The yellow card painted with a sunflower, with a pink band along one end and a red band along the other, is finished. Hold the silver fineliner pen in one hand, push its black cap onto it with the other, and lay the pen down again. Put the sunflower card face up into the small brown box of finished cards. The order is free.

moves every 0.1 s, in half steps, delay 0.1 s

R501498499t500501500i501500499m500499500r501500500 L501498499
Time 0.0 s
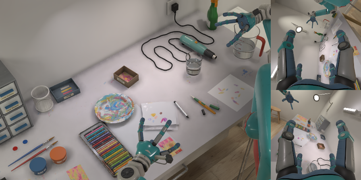C547 R580774589412508453456524587126t500427623i572500623m500572623r428500623e650829578 L505780460544506589580543457126t500573623i573500623m500427623r427500623e531760361

Rt500504500i514500493m500495501r505500501
Rt500508502i518500489m500479505r521500505
R501498501t500510502i518500489m500479505r521500505
Rt500510502i515500489m500481504r521500504
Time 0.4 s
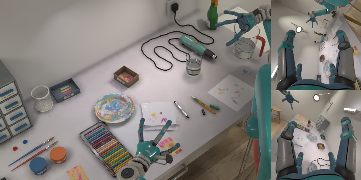C547 R580775589412508453456524587110t500435625i587500615m500558627r442500627e650829578 L505780459544506589580543457126t500573623i573500623m500427623r427500623e531760361

Rt500508501i511500491m500487501r521500501
Rt500507500m500492499r521500500
Rt500507500m500494499r521500499
Rt500507499m500494498r520500496
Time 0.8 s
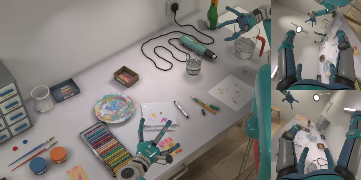C547 R580775589412508453456524587087t500445625i598500607m500545628r465500628e650829578 L505780459544506589580543457126t500573623i573500623m500427623r427500623e531760361

Rt500507498m500494498r520500495
Rt500507498m500494498r519500494
Rt500506498m500494497r518500492
Rt500504499m500494497r518500491
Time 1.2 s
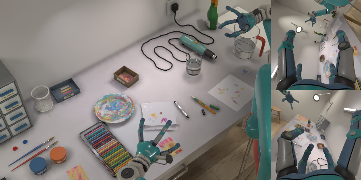C547 R580775589412508453456524587071t500453623i598500607m500538625r488500622e650829578 L505780459544506589580543457126t500573623i573500623m500427623r427500623e531760361

Rr517500490
Rr516500488
Rr515500487
R503496500r513500486
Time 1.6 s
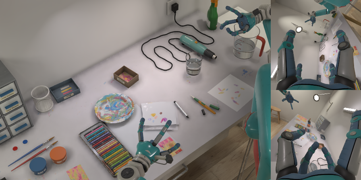C547 R580774589412508453456524587065t500455623i598500607m500533623r505500611e650829578 L505780459544506589580543457126t500573623i573500623m500427623r427500623e531760361

Rr511500487
R501496499r507500489
Rr504500490
Rr502500492
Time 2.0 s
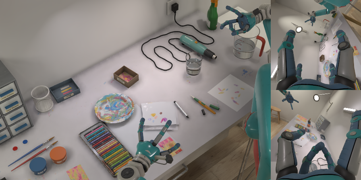C547 R580774589412508453456524587064t500455623i598500607m500533623r517500595e650829578 L505780459544506589580543457126t500573623i573500623m500427623r427500623e531760361

R497500500r501500493
R485504495499502493500r501500493
R466510491498502486500r500500493
R442518486496502479500r500500493
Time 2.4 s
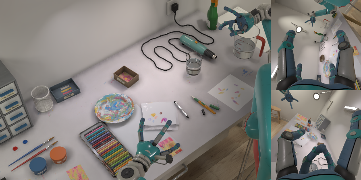C547 R577775588412511454458526587064t500455623i598500607m500533623r518500588e650829579 L505780459544506589580543457126t500573623i573500623m500427623r427500623e531760361

R426524482495504474500r499500494
R419528478494506470500r499500494
R416530475494506467500r499500496
R415530471494506467500
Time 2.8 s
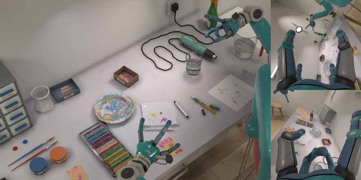C547 R561782584415527456467538587064t500455623i598500607m500533623r517500580e647825585 L505780459544506589580543457126t500573623i573500623m500427623r427500623e531760361

R416530467495508469500
R420530460495510469500
R423528454495510469500
R425528447495510469500
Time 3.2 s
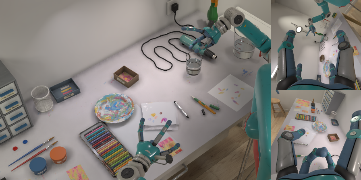C547 R542790576421546460484548586064t500455623i598500607m500533623r517500579e638816596 L505780459544506589580543457126t500573623i573500623m500427623r427500623e531760361

R428530441495510469500
R432530437497512467500
R437530433498514469500
R444530429498514469500e391470504
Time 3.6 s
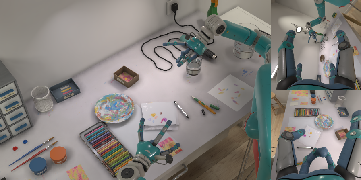C547 R526797564431563465504551586064t500455623i598500607m500533623r517500579e621805605 L505780459544506589580543457126t500573623i573500623m500427623r427500623e531760361

R448532425498514469500e383482487
R456534421498516466500e381488473
R463536417500520465500e382494460 L501496501
R473538413502520465500e386500446
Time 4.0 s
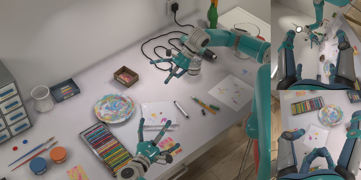C547 R515806548445579472527548583064t500455623i598500607m500533623r517500579e596800603 L505780459544506589580543458126t500573623i573500623m500427623r427500623e531760361

R481538413502522465500e396504436
R490540413504524463500e404502431
R498544414507526463500e413482437
R508548415508528462500e421460445
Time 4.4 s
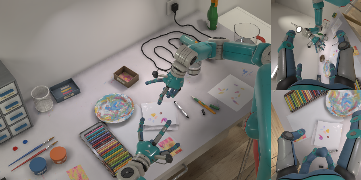C547 R512817527468593485556532576064t500455623i598500607m500533623r517500579e568799586 L505780460544506589580543457126t500573623i573500623m500427623r427500623e530760361

R518550420510530461500e428456444
R525554424512532461500e435462437
R525558433512530464500e447472438
R508562451509522475500e466496447
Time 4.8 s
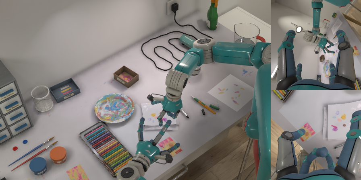C547 R516830511494600498579506562064t500455623i598500607m500533623r517500579e554790573 L505779460544506589580543457126t500573623i573500623m500427623r427500623e531760361

R490560469505512487500
R486546483500504494500
R490530493
R494512497
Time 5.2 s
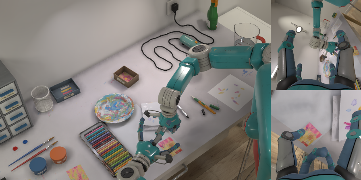C547 R514841506500600500582500557064t500455623i598500607m500533623r517500579e552794567 L505780460544506589580543457126t500573623i573500623m500427623r427500623e530760361

hold
R501498501
hold
hold
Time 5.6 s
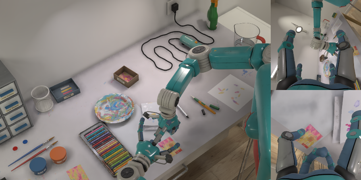C547 R513841506500600500582500557064t500455623i598500607m500533623r517500579e552794567 L505780460544506589580543457126t500573623i573500623m500427623r427500623e531760361

R500498500
R494512500500502500500
R490528501
R493536501501502501500
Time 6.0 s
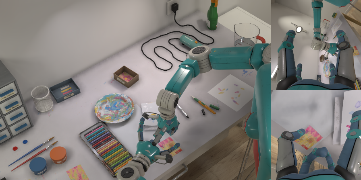C547 R512845506500600500582500557064t500455623i598500607m500533623r517500579e552795566 L505780460544506589580543457126t500573623i573500623m500427623r427500623e530760361

R494534500501502501500
R497524500
R500514500
R503506500
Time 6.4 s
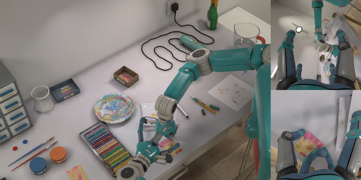C547 R511850507500600501583500556064t500455623i598500607m500533623r517500579e552798565 L505780460544506589580543457126t500573623i573500623m500427623r427500623e530760361

hold
hold
R500498500
hold
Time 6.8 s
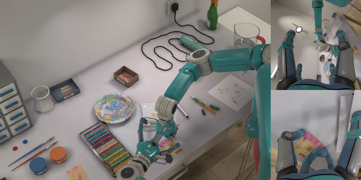C547 R511851507500600501583500556064t500455623i598500607m500533623r517500579e553798565 L505780460544506589580543457126t500573623i573500623m500427623r427500623e530760361

hold
R503500500
hold
hold
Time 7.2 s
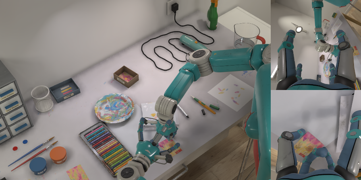C547 R511851507500600501583500556064t500455623i598500607m500533623r517500579e553798565 L505780460544506589580543457126t500573623i573500623m500427623r427500623e530760361

R500500500
hold
hold
hold
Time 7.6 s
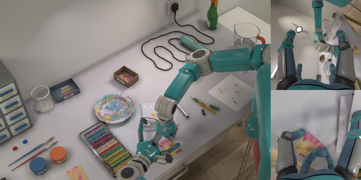C547 R511851507500600501583500556064t500455623i598500607m500533622r517500579e553798565 L505780460544506589580543457126t500573623i573500623m500427623r427500623e530760361

Rt500507501m500497501
Rt500505501
Rt500505501
Rt500506500
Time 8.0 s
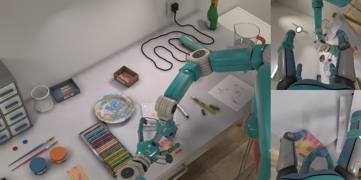C547 R511851507500600501583500556058t500460624i598500607m500532623r517500579e552798565 L505780460544506589580543457126t500573623i573500623m500427623r427500623e530760361

Rt500507500m500498500
Rt500507500m500497500
Rt500507500m500496500
Rt500507500
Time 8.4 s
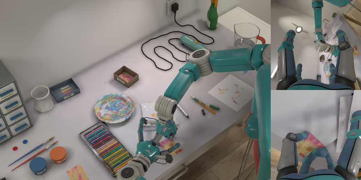C547 R511851507500600501583500556053t500466624i598500607m500532623r517500579e552798565 L505780460544506589580543457126t500573623i573500623m500427623r427500623e530760361

Rt500507499
Rt500508499m500496500
Rm500495500
Rm500496499
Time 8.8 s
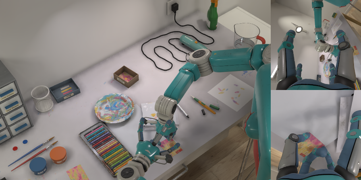C547 R511851506500600500583500556047t500470624i598500607m500531623r517500579e552798565 L505780460544506589580543457126t500573623i573500623m500427623r427500623e530760361

hold
hold
R504502502
R504500502
